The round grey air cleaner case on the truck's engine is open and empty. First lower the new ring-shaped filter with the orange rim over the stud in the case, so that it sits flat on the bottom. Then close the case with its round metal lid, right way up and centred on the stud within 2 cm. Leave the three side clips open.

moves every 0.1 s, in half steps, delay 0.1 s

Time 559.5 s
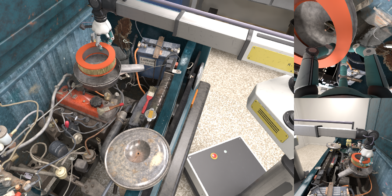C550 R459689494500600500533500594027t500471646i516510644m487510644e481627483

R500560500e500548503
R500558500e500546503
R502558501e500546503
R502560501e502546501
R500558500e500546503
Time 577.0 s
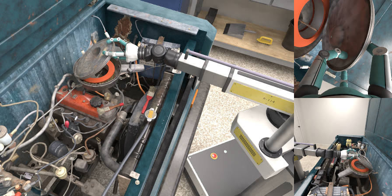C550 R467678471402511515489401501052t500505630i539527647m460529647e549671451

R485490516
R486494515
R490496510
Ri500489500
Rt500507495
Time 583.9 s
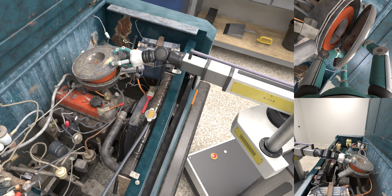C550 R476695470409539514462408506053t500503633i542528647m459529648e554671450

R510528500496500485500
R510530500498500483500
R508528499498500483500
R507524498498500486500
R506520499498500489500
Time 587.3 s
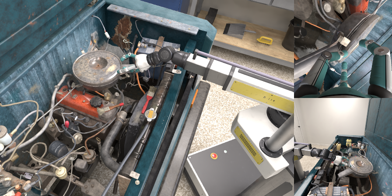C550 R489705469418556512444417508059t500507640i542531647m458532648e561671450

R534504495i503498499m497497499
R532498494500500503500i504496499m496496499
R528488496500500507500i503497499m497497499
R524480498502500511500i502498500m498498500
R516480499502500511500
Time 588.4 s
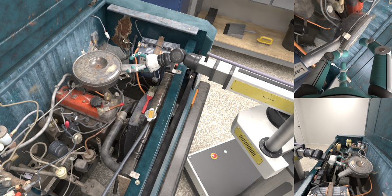C550 R498701467414548513452413507061t500508640i547527647m453527647e572671447

R501480498502500511500t500462507i483490500m517490500
R506462499503500520500t500463506i489493499m511493499
R511448498504500528500t500472502i501501499m499500499
R516440499504502531500t500482500i507504500m493504500
R517440498504502531500t500486498i509506500m490505500
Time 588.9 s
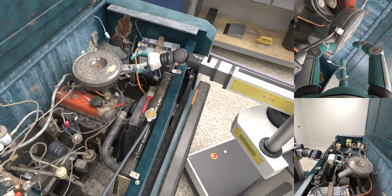C550 R499692467407534514466406505059t500464648i533519646m467519647e578671446

R514452498504500525500t500487499i510506500m490506500
R510468500502500517500t500490500i508505500m492505500
R504484501m495503500
hold
R500498500
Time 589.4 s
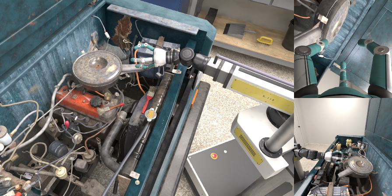C550 R501683467403519515481402503087t500448647i545526647m455526647e582671445

hold
hold
hold
hold
hold
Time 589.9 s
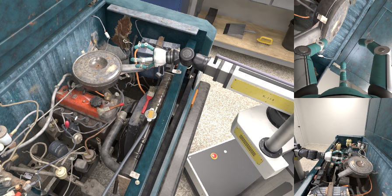C550 R501683467403519515481402503088t500448647i545526647m455526647e582671445

hold
hold
hold
hold
hold
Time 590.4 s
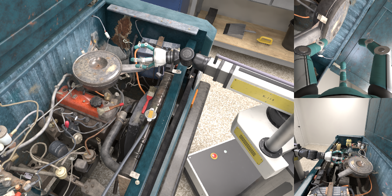C550 R501683467403519515481402503088t500448647i545526647m455526647e582671445

done
